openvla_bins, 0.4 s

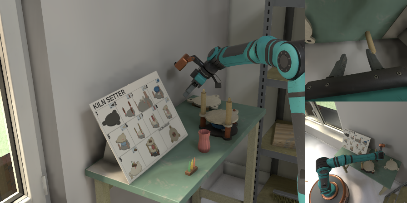R 163 -44 1863, -59 66 47, -29 37 -88, 52. Camera 789, -3 -93 -37

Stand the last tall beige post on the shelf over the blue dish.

106 148 120 132 74 146 121
